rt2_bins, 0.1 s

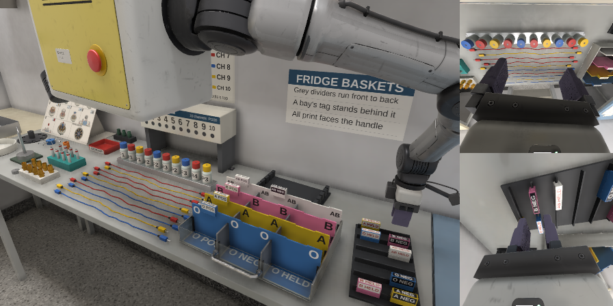R 451 -479 109, -1 0 -100, -97 -23 1, 27. L 393 368 310, 6 -6 -100, -6 -100 5, 94. Base. Camera -354 -528 609, 72 56 -41, 61 -79 -1

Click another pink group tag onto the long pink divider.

0 128 127 120 128 128 128 181 128 128 128 128 128 128 0 128 128 128
